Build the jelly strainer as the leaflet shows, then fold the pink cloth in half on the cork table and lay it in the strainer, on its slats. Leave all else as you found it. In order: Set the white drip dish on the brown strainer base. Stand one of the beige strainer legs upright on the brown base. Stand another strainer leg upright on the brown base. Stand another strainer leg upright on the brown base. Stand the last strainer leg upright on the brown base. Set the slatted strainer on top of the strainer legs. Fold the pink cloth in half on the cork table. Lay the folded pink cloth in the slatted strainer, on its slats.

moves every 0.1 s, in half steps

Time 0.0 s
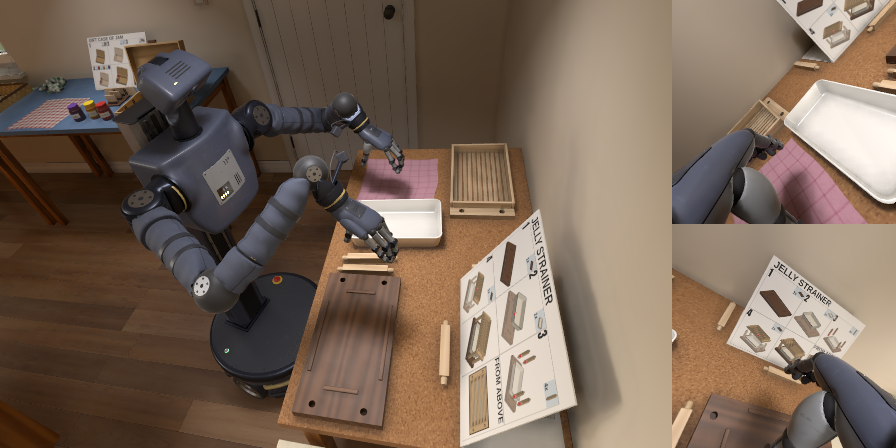C543 R494671409500600500589500454096t515488623i521606624m504606625r487607622l472604602e413658377 L506694513500600500411500546096t515512623i521394624m504394625r488393622l472396602e463689589

hold
R500496500 L500496500
R500486500e500486500 L500484500e500486500
R500470500e500470500 L500470500e499470502
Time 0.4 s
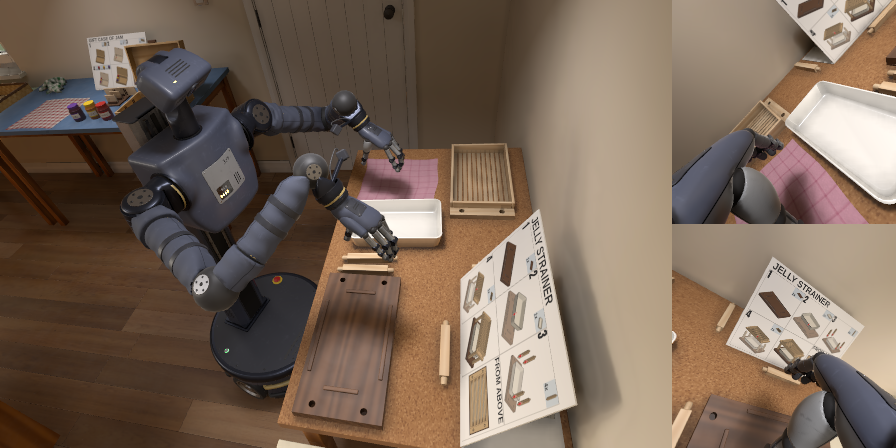C543 R494668409500600500589500454096t515488623i521606624m504606625r487607622l472604602e413657377 L506691513500600500411500546096t515512623i521394624m504394625r487393622l472396602e463688589

R499458502e500460500 L498458499e500460500
R497450500e502454501 L497450500e504456498
R500450500e502454501 L500450500e504456498
R500454500e502456501 L500454500e503456500
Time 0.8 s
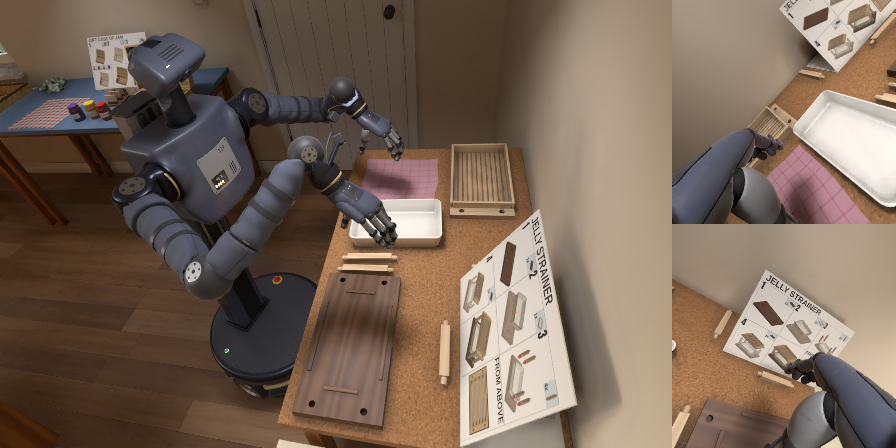C543 R494658409500600500589500454096t515488623i521606624m504606625r487607622l472604602e414647377 L506680513500600500411500546096t515512623i521394624m504394625r487393622l472396602e464678588

R500458500e500458500 L500458500e500458500
R500458500e498458499 L500460500e499460502
R500460500e498460499 L500462500e499460502
R498460499e500462500 L500462500e500460500
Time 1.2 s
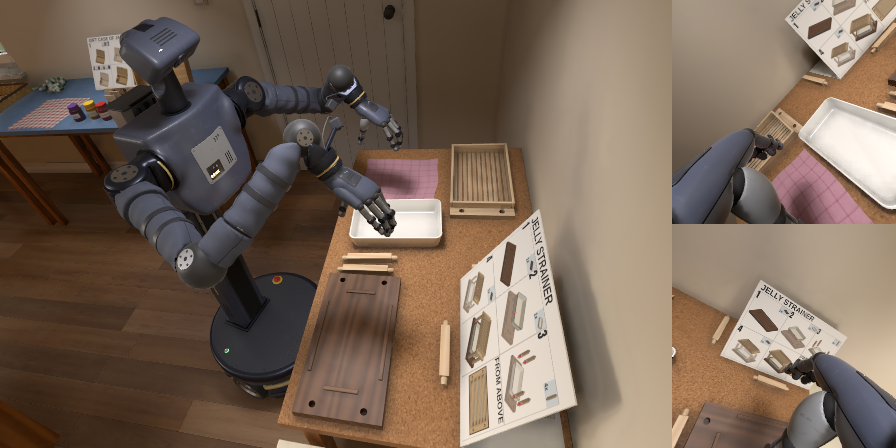C543 R494649409500600500589500454096t515488623i521606624m504606625r487607622l472604602e414638377 L506672513500600500411500546096t515512623i521394624m504394625r487393622l472396602e464669588

R498462499e500462500 L500460500e500462500
R500462500e500462500 L500462500e500462500
R500464500e500462500 L500462500e500462500
R500470500e498466499 L500470500e496464502
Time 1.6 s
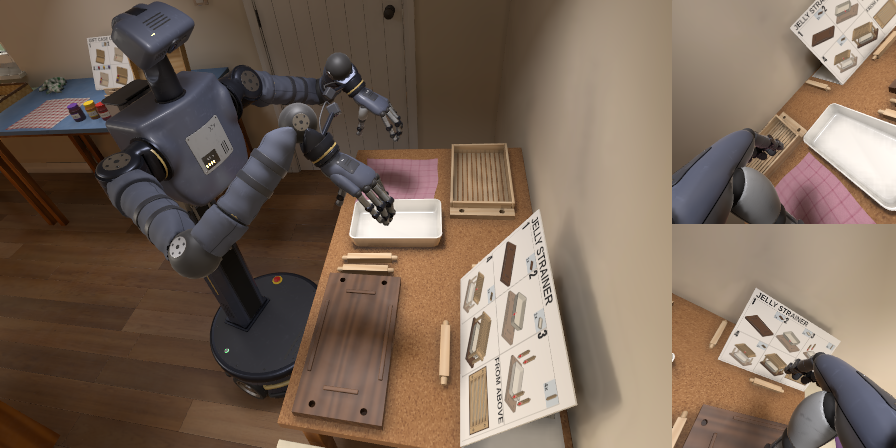C543 R494641409500600500589500454096t515488623i521606624m504606625r487607622l472604602e414630377 L506663513500600500411500546096t515512623i521394624m504394625r488393622l472396602e464660588

R500482500e497476498 L500482500e492474504
hold
L498500499
hold
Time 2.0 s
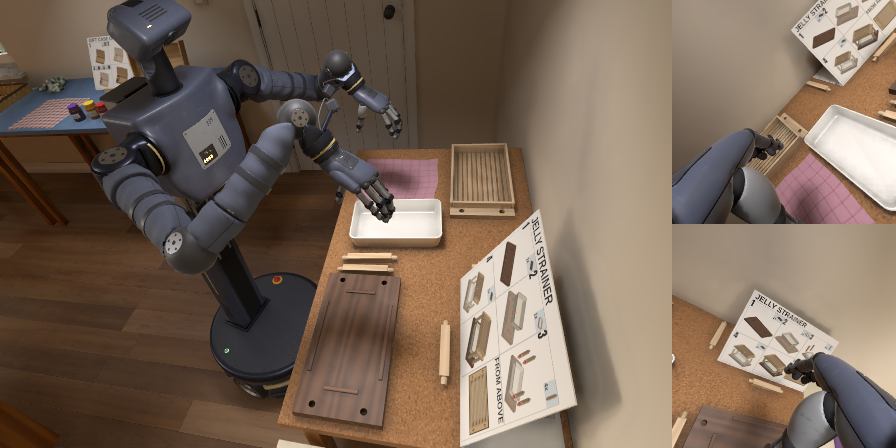C543 R494639409500600500589500454096t515488623i521606624m504606625r487607622l472604602e413627377 L506662513500600500411500546096t515512623i521394624m504394625r487393622l472396602e463657589

hold
hold
R492506511498494499500t500508501i500492501m500492500r500492500l500494503 L500504497501506498500t500492501i500508501m500508500r500508500l500506503
R482516524498486499500t500512501i500488501m500488500r500488500l500491505 L503514492502514497500t500489501i500512501m500512500r500512500l500509505
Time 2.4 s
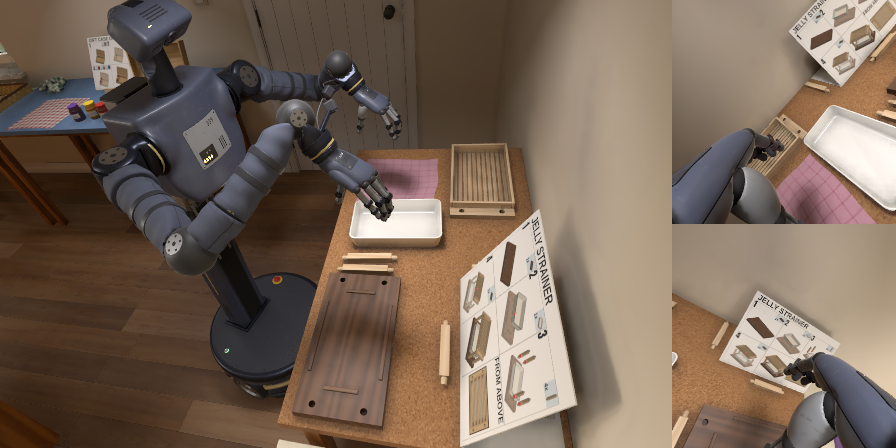C543 R493640411500600499590499457093t515493624i521600625m504602625r488602622l472601604e413627377 L506663513501600501413500549093t515507624i521400625m504398625r488398622l472399604e463657589

R472532541496474499500t500512501i500487501m500488500r500488500 L507528488504526495500t500488501i500513501m500512500r500512500
R461542556494462498500t500512500i500489500m500488500r500488500l501494503 L509540482504536491500t500488500i500511500m500512500r500512500l500506503
R455552568492454497500t500512500i500489500m500488500r500488500l501491503 L509550477506544489500t500488500i500511500m500512500r500512500l501509503
R454558576492450497500t500512500i500490500m500488500r500488500l501490502 L511554476506548489500t500488500i500510500m500512500r500512500l501510502
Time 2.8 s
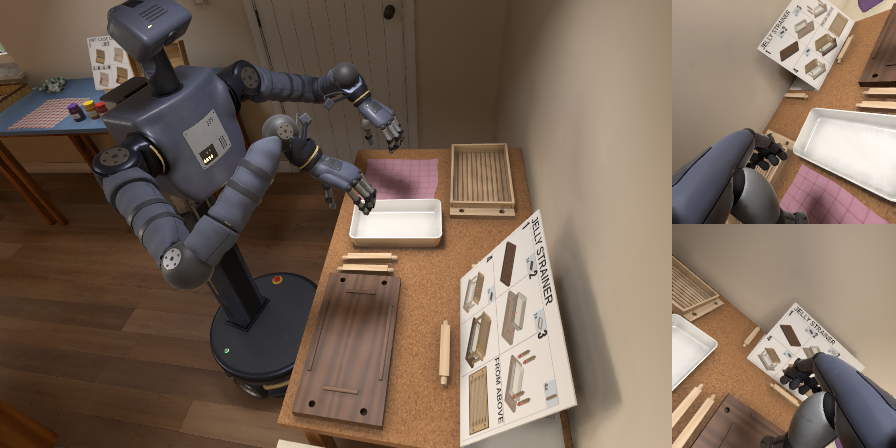C543 R484650424503600494599496486062t515508624i521585626m504586625r488586622l473589609e409634375 L508673509508600504430502572062t515492624i521415626m504414625r488414622l472410609e460659590

R458560574492448497500t500512500i500489500m500488500r500488500l500488501 L511554476506550489500t500488500i500511500m500512500r500512500l500511501
R466560569492448497500t500511500i500488500m500488500r500488500l499493499 L513556475506550489500t500489500i500512500m500512500r500512500l500512500
R477560565492448497500t500509500i500488500m500488500r500488500l499495498 L513556475506550489500t500491500i500512500m500512500r500512500l500512500
R486560559491448498500t500509500i500494500m500495500r500495500l500492499 L513556475507550488500t500491500i500506500m500505500r500505500l500511500
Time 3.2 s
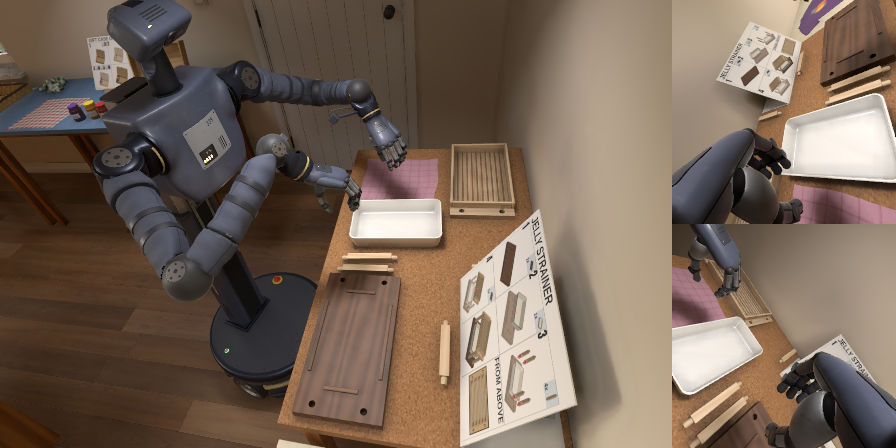C543 R477664438509599490596494526035t515521625i521570626m504571625r488571622l472578609e405643374 L512685503517598504462503592035t515479625i521430626m504429625r488429622l473426609e458662590

R498560553491448496500t500503500i500495500m500495500r500495500l500495500e495522504 L512554477507550488500t500498500i500505500m500505500r500505500l500505500
R510560547491448496500t500503500r500498500l500495500 L512554477506550489500t500497500l500503500
R523560539492450497500t500502499i500496499m500498499l500496500 L512556477506548489500t500498499i500503499m500501499
R534560535492450497500t501510498i500494499m500497499 L511556478506546489500t501489498i500506499m500503499
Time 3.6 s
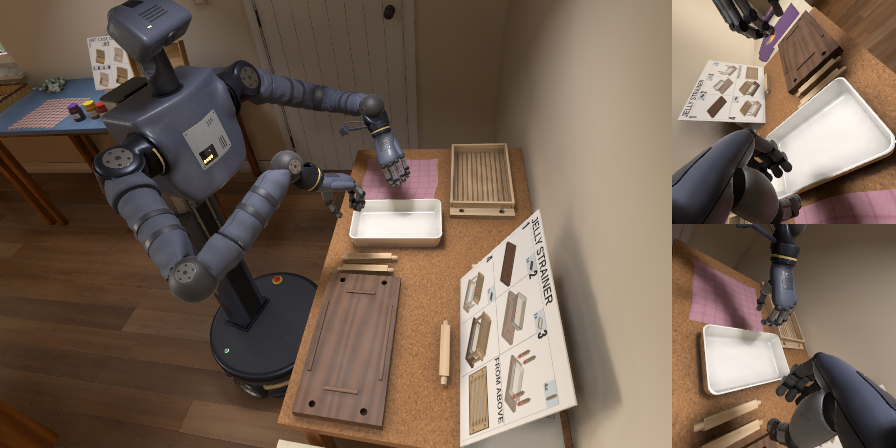C543 R481677448516598488579495561026t515526624i521566625m504568625r488568622l472571609e406647377 L515697498526597501498499600027t515475624i521434625m504432625r488432622l473430609e460665586

R546560529492448497500t500502500i500501500m500499500 L507556483504536491500t500498500i500501500m500501500
R554560525492448497500t500499501m500500501 L506550489502524494500t500494499i500503499m500502500
R565560520492448497500i500503500 L504538495501512496500t499503501i500497500m500499500
R571560515491448496500i500501500 L501524498501506498500m500499500
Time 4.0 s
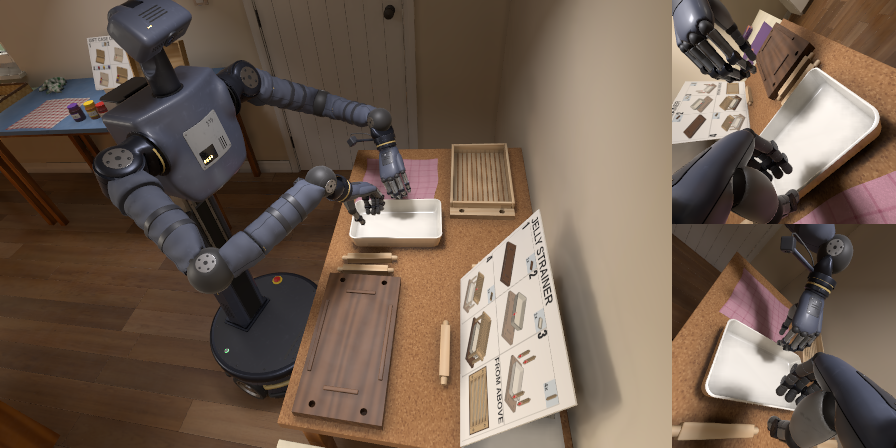C543 R493690454522597489549498587026t515527625i521567625m504567626r488568622l473570609e412649383 L516707496530595499514497599022t515471624i521435625m504433625r488432622l473430609e460668582

R576560511492450494500 L500512500500502500500
R574558510494454495500 L500502500
R560558507495464496500 Lt500501500
R542552504495474496500
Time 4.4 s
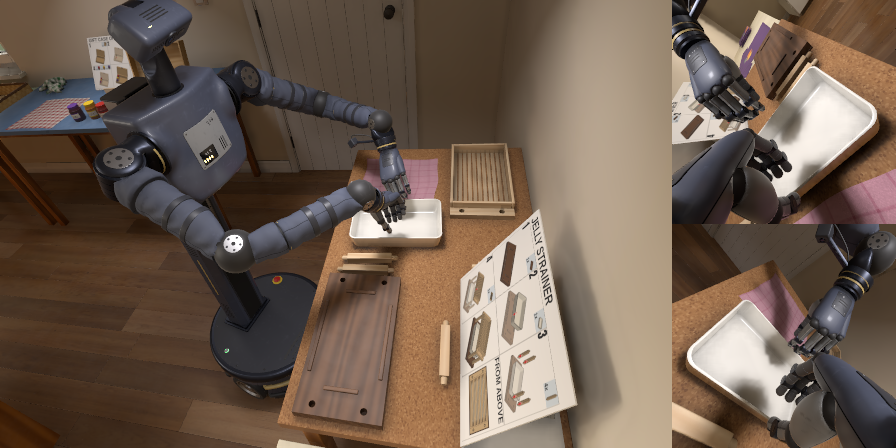C543 R508703456527596493521502598026t515526625i521567625m504567626r488568622l473570609e422652397 L516708496530596498515497599025t515473624i521433625m504433625r488432622l473430609e460668582

R522538501497486498500
R507524500
hold
R498504499
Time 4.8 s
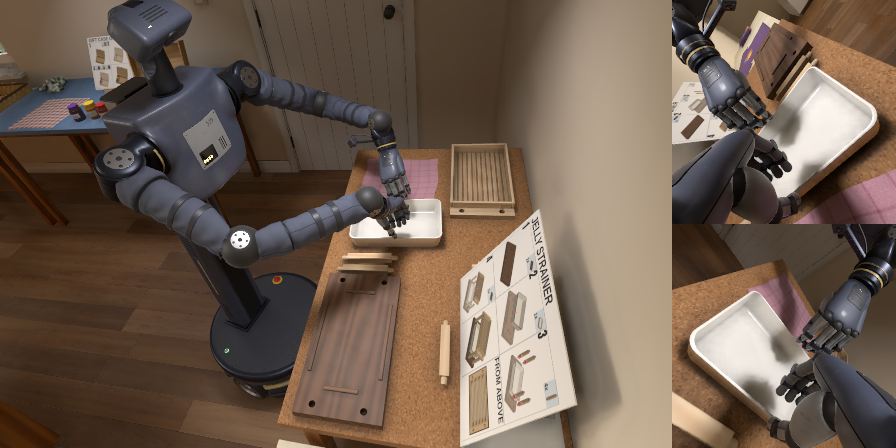C543 R510708457529596493517502599026t515526625i521567625m504567626r488568622l473570609e424654402 L516708496530595498515497599026t515474624i521433625m504433625r488432622l473430609e460668582

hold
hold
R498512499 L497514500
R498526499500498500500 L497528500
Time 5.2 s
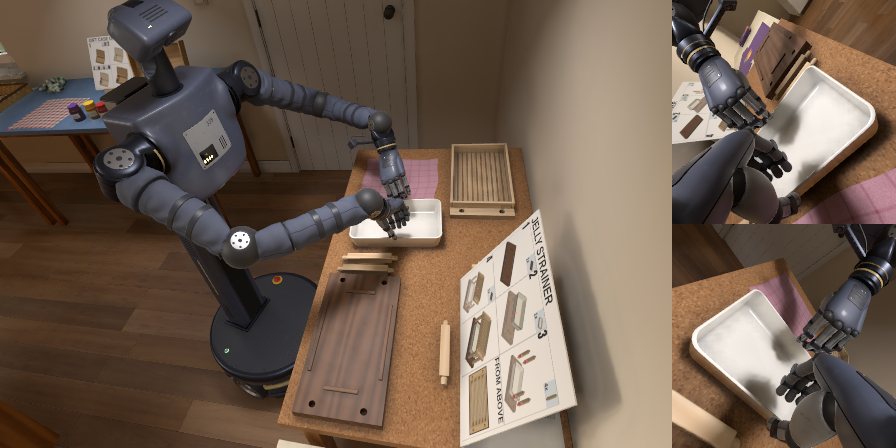C543 R509710456528596493517502599026t515526625i521567625m504567626r488568622l473570609e424654402 L516710496530596498514497599026t515474624i521433625m504433625r488432622l473430609e460668582

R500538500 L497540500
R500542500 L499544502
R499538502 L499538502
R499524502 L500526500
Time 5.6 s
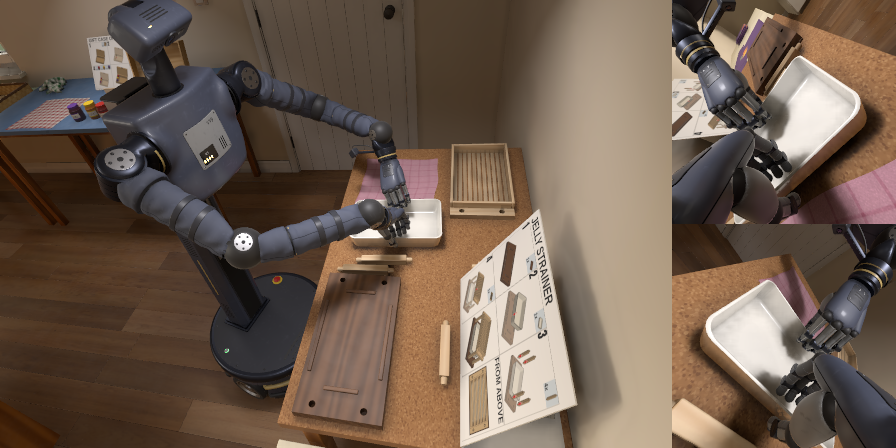C543 R510718456529596493516502599026t515526625i521567625m504567626r488568622l473570609e423658405 L516718496530596498515497599026t515474624i521433625m504433625r488432622l473430609e458671581

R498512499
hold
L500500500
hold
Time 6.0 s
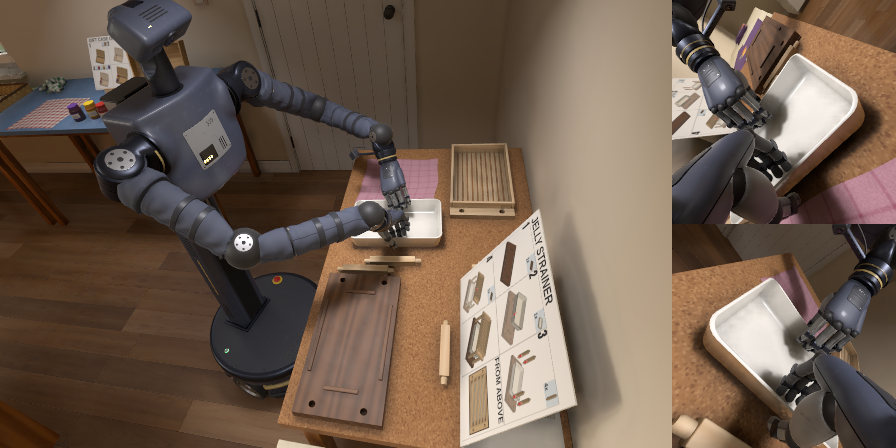C543 R509719456529596493516502599026t515526625i521567625m504567626r488568622l473570609e423659406 L516719496530596498515497599026t515474624i521433625m504433625r488432622l473430609e458672581

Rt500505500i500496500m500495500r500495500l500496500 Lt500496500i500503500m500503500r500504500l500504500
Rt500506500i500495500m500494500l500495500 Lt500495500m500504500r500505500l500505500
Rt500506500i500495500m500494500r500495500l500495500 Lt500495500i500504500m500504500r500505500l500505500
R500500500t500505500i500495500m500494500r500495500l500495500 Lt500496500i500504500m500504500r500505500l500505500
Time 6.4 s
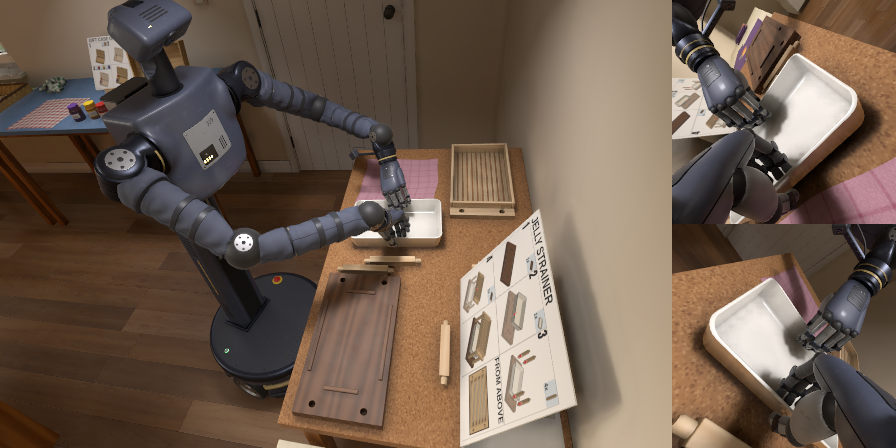C543 R509719456529596493516502599015t515532625i521562625m504561626r488563622l472564609e423659406 L516719496530596498515497599017t515469624i521437625m504437625r488438622l473435609e458672581

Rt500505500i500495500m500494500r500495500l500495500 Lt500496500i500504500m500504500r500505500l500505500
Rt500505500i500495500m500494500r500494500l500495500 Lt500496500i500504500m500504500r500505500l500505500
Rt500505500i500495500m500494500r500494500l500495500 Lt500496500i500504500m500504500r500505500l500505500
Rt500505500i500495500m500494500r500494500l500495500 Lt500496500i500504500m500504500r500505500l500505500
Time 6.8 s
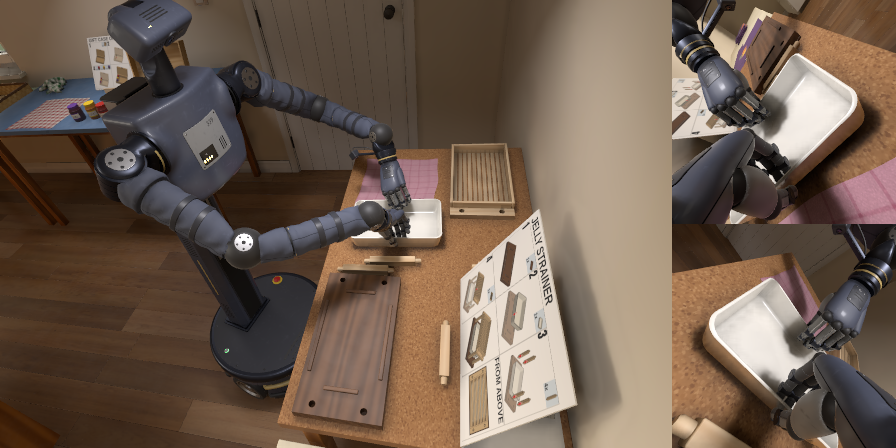C543 R510719456529596493516502599003t515538625i521556626m504555626r488556622l472558609e423659406 L516719496530596498515497599007t515464624i521442625m504442625r488444622l472442609e458672581

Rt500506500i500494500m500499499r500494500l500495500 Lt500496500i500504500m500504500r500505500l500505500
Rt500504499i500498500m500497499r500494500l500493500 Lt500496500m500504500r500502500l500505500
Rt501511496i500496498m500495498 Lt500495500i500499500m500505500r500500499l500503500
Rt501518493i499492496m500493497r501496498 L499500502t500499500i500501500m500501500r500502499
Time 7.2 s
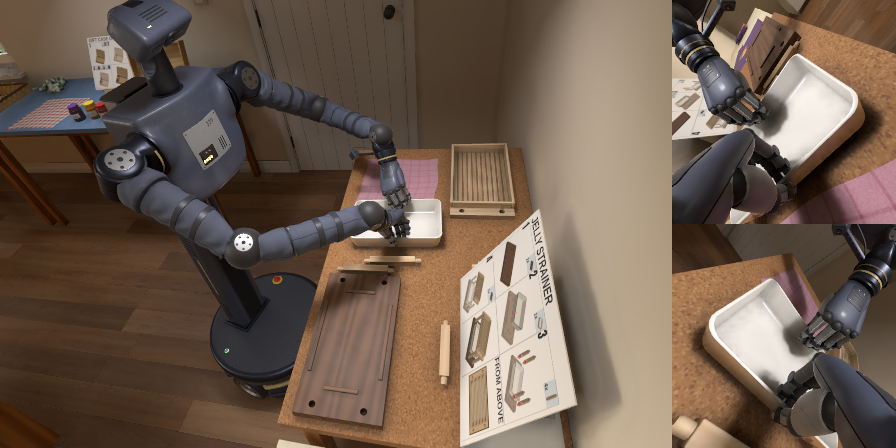C543 R509719457529596493516502599000t515539625i521554626m504553626r487552623l472551609e423659406 L516719496530595498515497599002t515461625i521443625m504445626r487445622l472447609e458672581

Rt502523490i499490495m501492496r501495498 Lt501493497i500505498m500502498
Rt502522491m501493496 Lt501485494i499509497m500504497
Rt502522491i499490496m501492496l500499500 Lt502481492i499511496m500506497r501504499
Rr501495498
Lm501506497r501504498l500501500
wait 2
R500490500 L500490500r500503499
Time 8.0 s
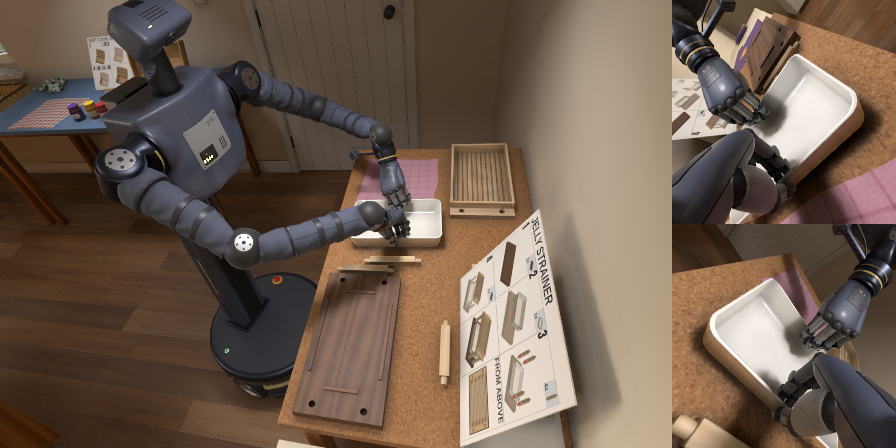C543 R509719456529596493515502599000t515540625i520554625m504553626r487551623l472549609e423659406 L516719496530595498515497599000t515459624i521445625m504445625r488446622l472448609e458672581

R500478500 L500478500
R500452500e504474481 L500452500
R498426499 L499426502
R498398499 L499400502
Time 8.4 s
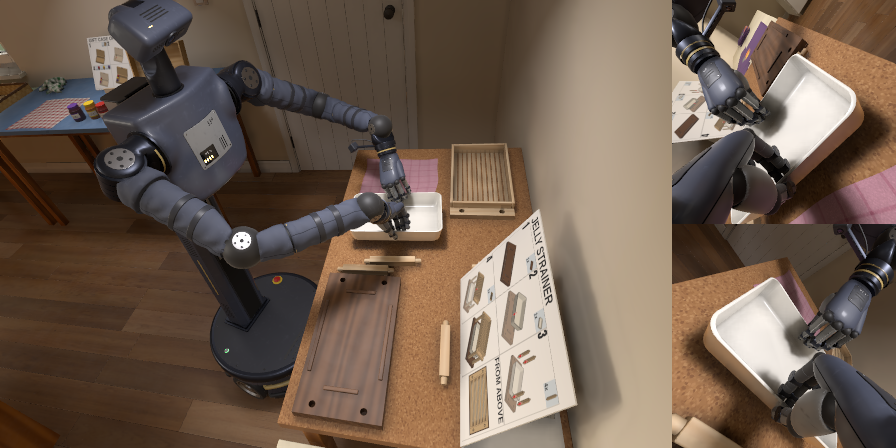C543 R510710456529596493515503599000t515540625i520554625m504553626r487551623l472549609e424654402 L516710496530596498515497599000t515459624i521445625m504445625r487446622l472448609e460669582

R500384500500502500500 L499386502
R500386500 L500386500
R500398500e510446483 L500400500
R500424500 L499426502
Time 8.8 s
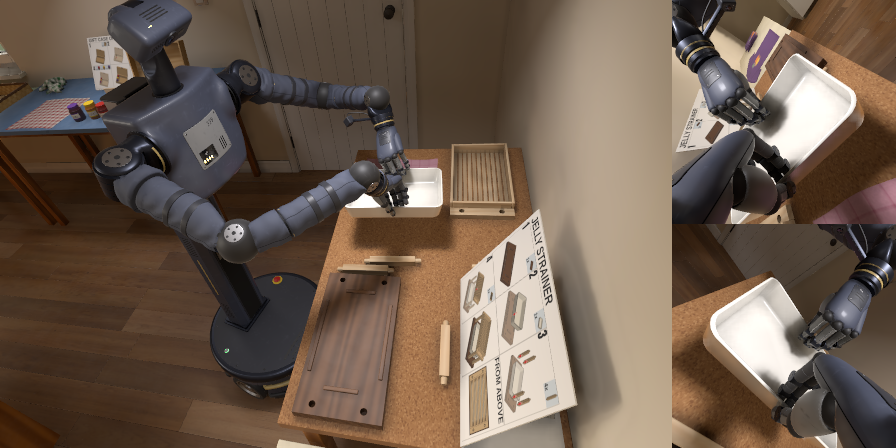C543 R510686457529595493516503599000t515540625i520554625m504553626r487552623l472549609e426644398 L516686496530595498515497599000t515459624i521445625m504445625r487446622l472448609e465661583

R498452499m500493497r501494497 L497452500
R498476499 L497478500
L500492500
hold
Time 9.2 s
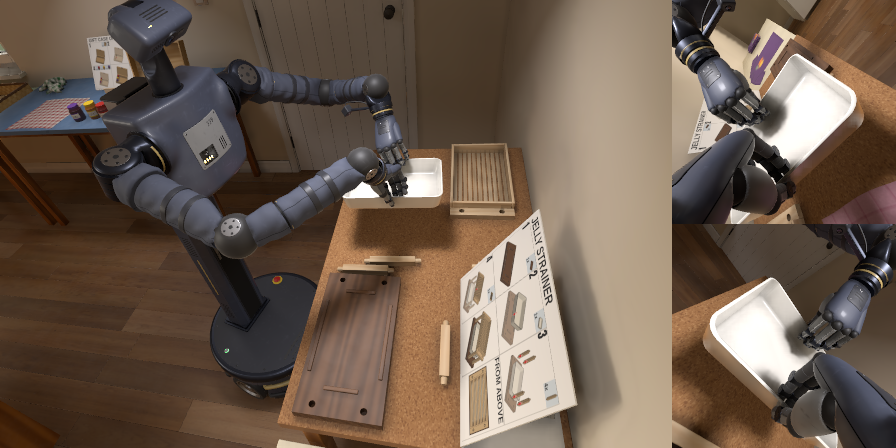C543 R509680457529596493516503599000t515540625i520554625m503553626r487551623l472549609e427640397 L516680496530596498515497599000t515459624i521445625m504445625r487446622l472448609e467659582

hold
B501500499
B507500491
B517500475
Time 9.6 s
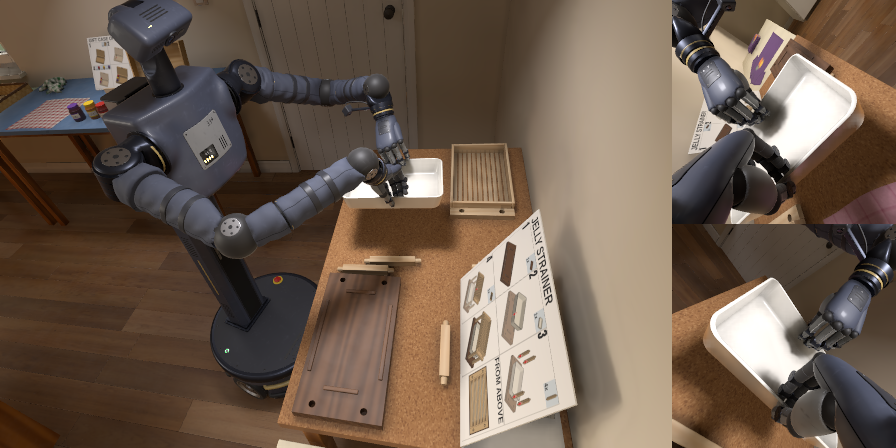C543 R510680455529595492516503599000t515540625i520554625m503553626r487551622l472549609e427640396 L516680495530595498516498599000t515459624i521445625m504445625r487446622l472448609e469659581

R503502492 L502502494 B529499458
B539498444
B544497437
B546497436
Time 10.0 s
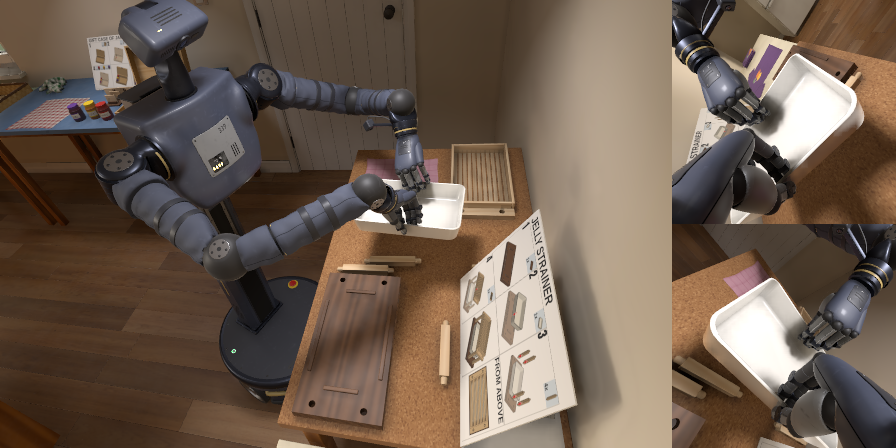C543 R515680424527596488532503595000t515540625i520554625m503553626r487551622l472549609e423640380 L528681462529596493531498595000t515459624i521445625m504445625r487446622l472448609e494659555

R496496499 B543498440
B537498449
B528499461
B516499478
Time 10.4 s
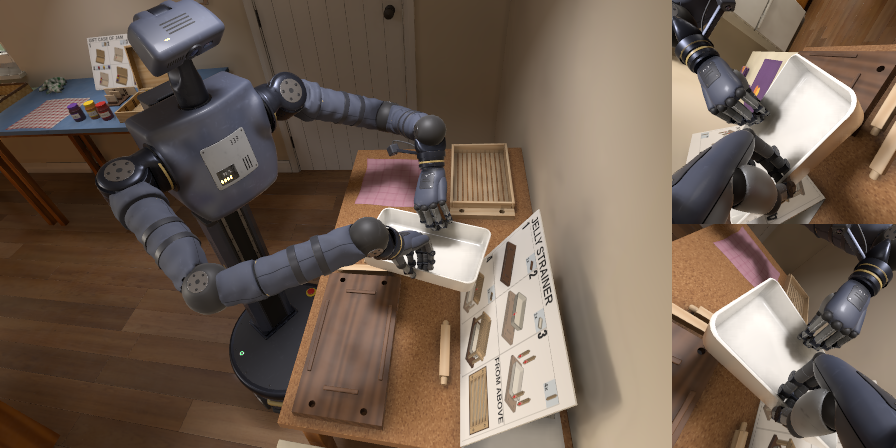C543 R516680393525596484546502589000t515540625i520554625m503553626r487551622l472549609e418640364 L534681428527596489546497589000t515459624i521445625m504445625r487446622l472448609e516659526

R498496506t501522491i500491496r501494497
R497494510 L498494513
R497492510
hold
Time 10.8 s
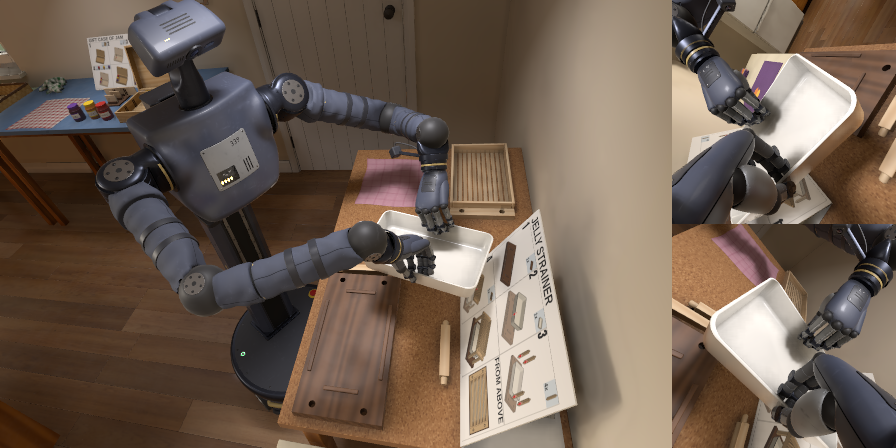C543 R516680392525595484547503588000t515540625i521554625m503553626r487551622l472549609e418640363 L534680428527595488547497588000t515459624i521445625m504445625r487446622l472448609e517659524

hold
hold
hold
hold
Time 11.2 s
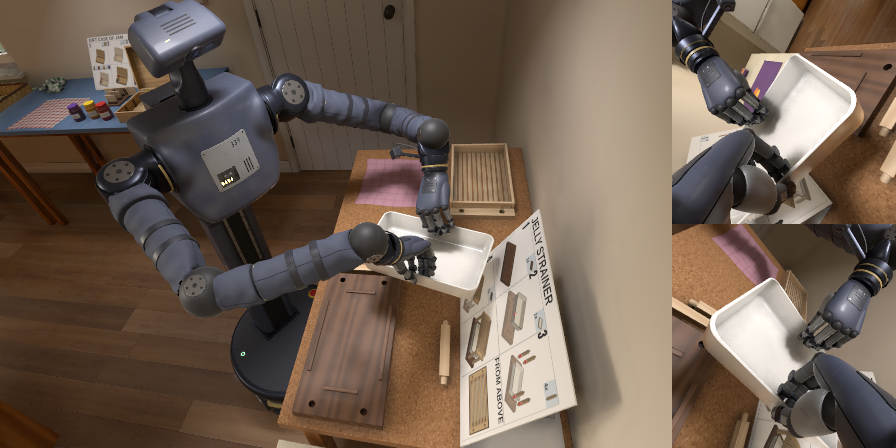C543 R516680391525596484547503588000t515540625i521554625m503553626r487552622l472549609e418640363 L535680427527596489547497588000t515459624i521445625m504445625r487446622l472448609e517659524

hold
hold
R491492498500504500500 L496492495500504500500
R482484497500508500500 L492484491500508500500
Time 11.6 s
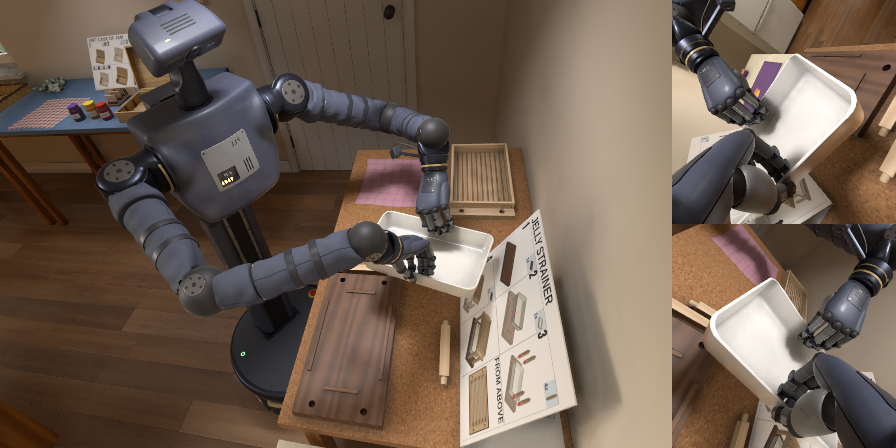C543 R515680392524596484548503588000t515540625i521554625m503553626r487551622l472549609e417640363 L535680427527596488548497588000t515459624i521445625m504445625r487446622l472448609e518659524

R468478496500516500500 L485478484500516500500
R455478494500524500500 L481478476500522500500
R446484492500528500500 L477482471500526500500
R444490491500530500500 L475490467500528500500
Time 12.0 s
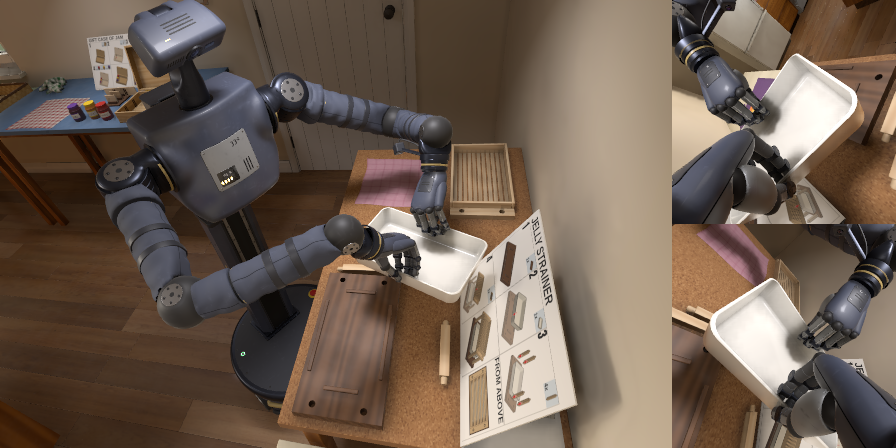C543 R506676390522595480561503579000t515540625i521554625m503553626r487551622l472549609e409639356 L531676422525596484561497579000t515459624i521445625m504445625r487446622l472448609e519659517

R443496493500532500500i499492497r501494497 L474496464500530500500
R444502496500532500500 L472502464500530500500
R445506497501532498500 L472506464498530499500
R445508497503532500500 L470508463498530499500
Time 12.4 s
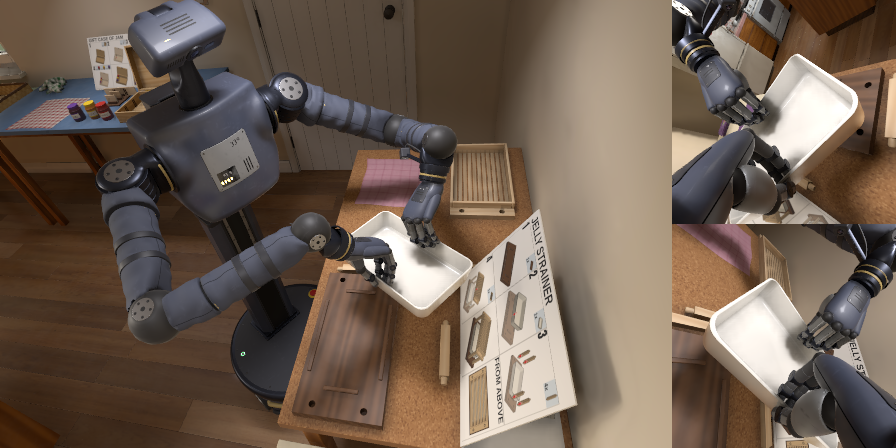C543 R494676388517595475578502563000t515539625i520554625m503553626r487551622l472549609e397640350 L525677413521595479577498563000t515459624i521445625m504445625r487447622l472448609e520660506

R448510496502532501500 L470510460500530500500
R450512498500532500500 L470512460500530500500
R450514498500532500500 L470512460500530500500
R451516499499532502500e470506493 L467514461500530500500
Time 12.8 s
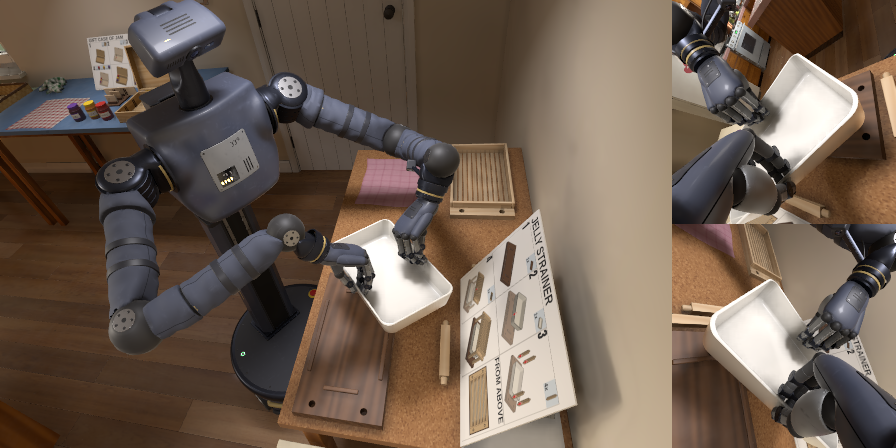C543 R482679387511595472590502543000t515539625i520554625m503553626r487551622l472549609e388643348 L519680404515596474590498543000t515459624i521445625m505445625r487447622l472448609e519661494

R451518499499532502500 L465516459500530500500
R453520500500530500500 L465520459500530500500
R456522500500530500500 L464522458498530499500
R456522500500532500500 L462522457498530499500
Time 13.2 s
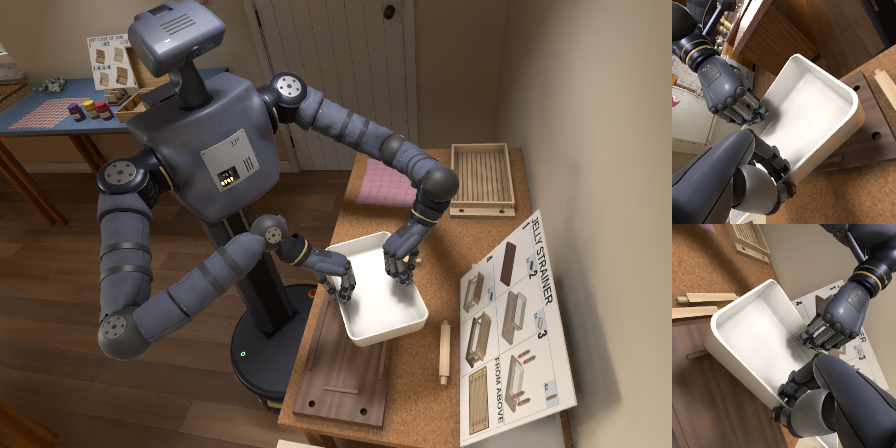C543 R472684386504595470598502521000t515539625i520554625m503553626r487551622l472549609e382646347 L511684395509595471598498521000t515459624i521445625m505445625r487447622l472448609e517661482

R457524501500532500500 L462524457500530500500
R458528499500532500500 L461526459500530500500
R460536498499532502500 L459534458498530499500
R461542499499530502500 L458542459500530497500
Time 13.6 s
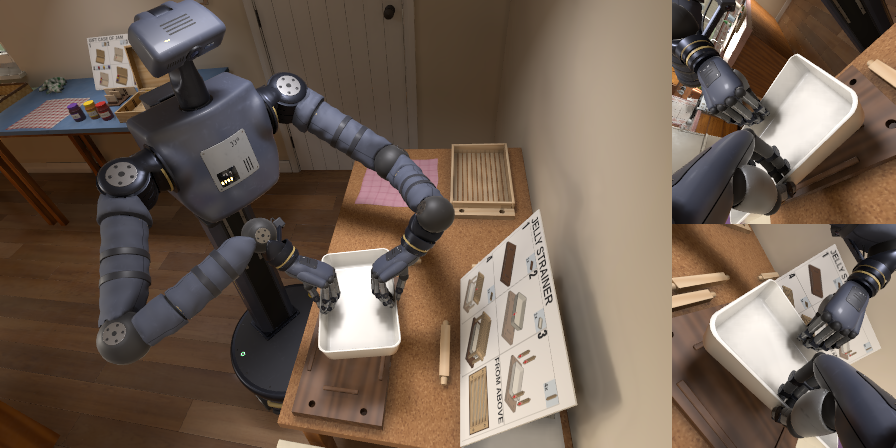C543 R463691386497595470600502497000t515539625i520554625m503553626r487551622l472549609e378651349 L502691385502595470600498498000t515459624i521445625m505445625r487447622l472448609e512661469

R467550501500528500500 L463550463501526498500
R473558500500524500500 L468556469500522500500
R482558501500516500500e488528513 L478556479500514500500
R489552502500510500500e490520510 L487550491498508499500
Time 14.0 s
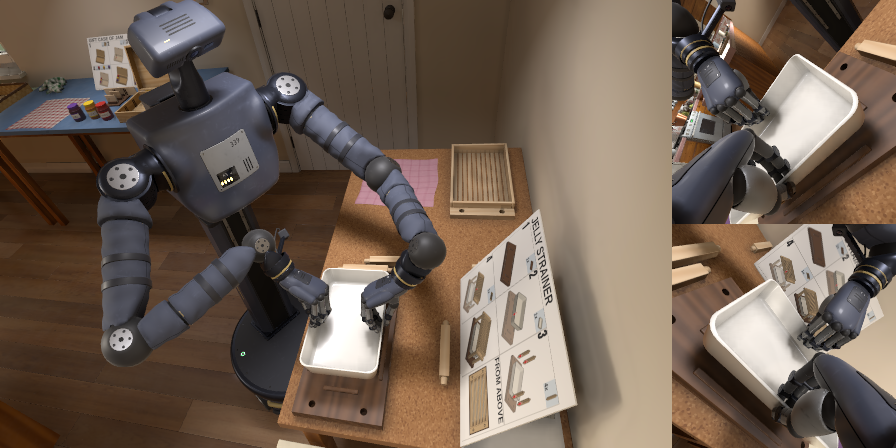C543 R456703386492595471598502480000t515539625i520554625m503553626r487551622l472549609e374659352 L495703378497596471598497481000t515459624i521445625m505445625r487447622l472448609e506662459

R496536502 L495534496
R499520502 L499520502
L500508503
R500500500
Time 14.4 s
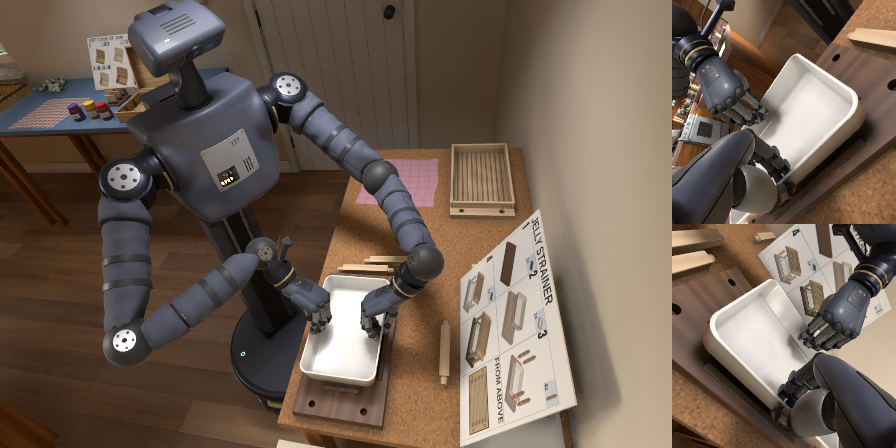C543 R456708386492595471598502479000t515539625i520554625m503553626r487551622l472549609e373661353 L495709377497595470598497479000t515459624i521445625m505445625r487447622l472448609e504663459

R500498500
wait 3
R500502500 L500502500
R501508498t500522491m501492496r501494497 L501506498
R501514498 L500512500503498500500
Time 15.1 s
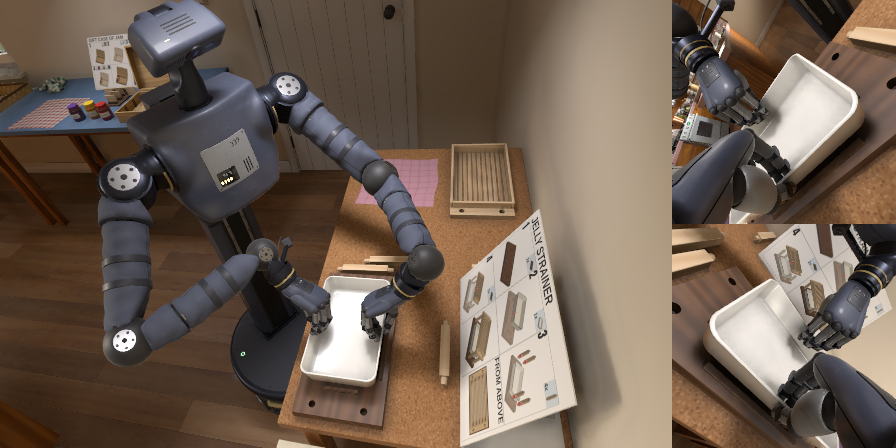C543 R456709386492595471598502479000t515539625i520554625m503553626r487551622l472549609e373661353 L495709377497595470598497480000t515459624i521445625m505445625r487447622l472448609e504663459

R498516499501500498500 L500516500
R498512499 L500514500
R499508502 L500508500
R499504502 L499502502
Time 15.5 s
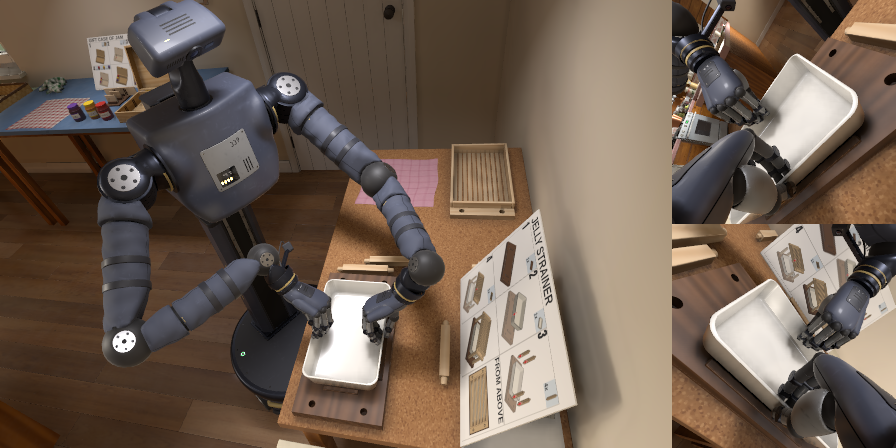C543 R456712385492596472598502479000t515539625i520554625m503553626r487551622l472549609e372662354 L495713377497596471598497480000t515459624i521445625m505445625r487447622l472448609e503664458

L499500502
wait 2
R500502500t500511496i500496499m501496498r501497498 Lt500491497i500505498m500502499r500502499
Rt500499500i500499500m500499500r500499500 Lt499500500i500501500m500500501r500501500
Rt500499500i500502500m500502500r500502500l500502500 Lt500501500i500498500m500498500r500498500l500498500
Rt500498500i500503500m500503500r500503500l500503500 Lt500502500i500497500m500497500r500497500l500497500
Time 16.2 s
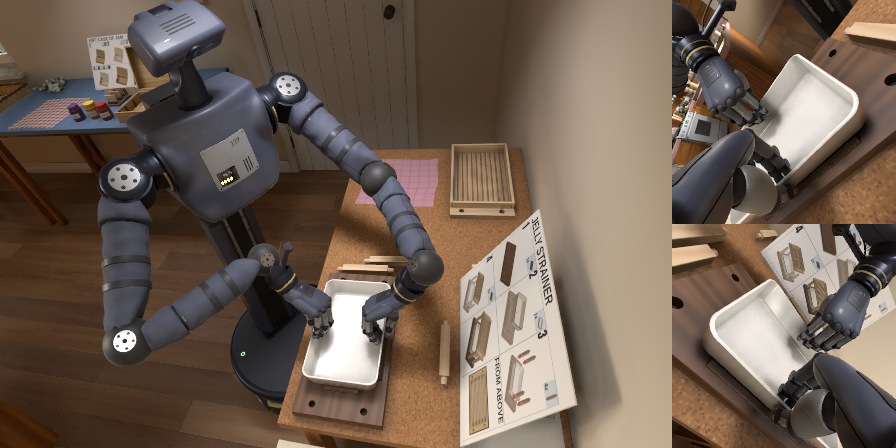C543 R456713385492596472598501479003t514537625i520555625m503554626r487553622l472550609e372662354 L495713377497596471598497480003t515462625i521444625m504444625r487446622l472447609e503664458

Rt500497500i500504500m500504500r500504500l500505500 Lt500503500i500496500m500496500r500495500l500495500
Rt500493500i500508500m500509500r500508499l500511500 Lt500509500i500492500m500492500r500491500l499490500
Rt500491499i500509500m500511499r501508499l500515500 L500500500t500509500i500493500m500493500r500491500l500488500
Rm501508499r501509500 Li500495500m500495500r500493500
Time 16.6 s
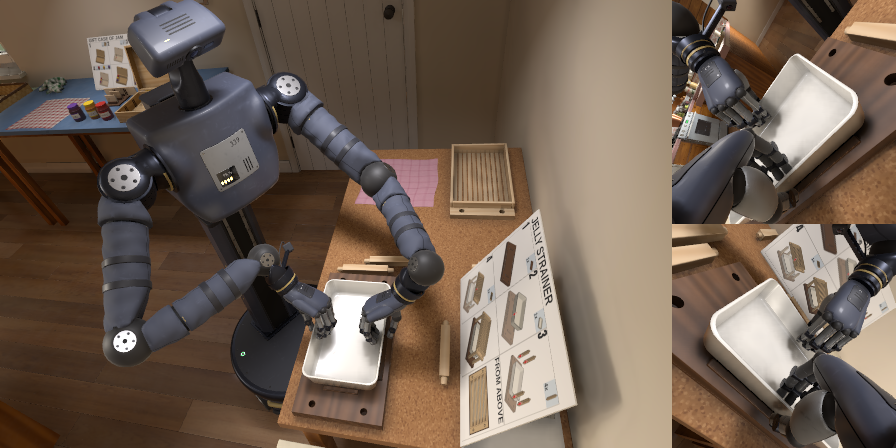C543 R456713385492596472598502479019t514530625i520564625m503564625r487561621l472564609e372663354 L495713377497596471598497480019t515470624i521436625m504436625r487436622l472436609e503664458

Ri501503500r500507501l501507500 Lm500497500l501494500
Rt501499500 Li500499500
Lt500501500
Rl500501500
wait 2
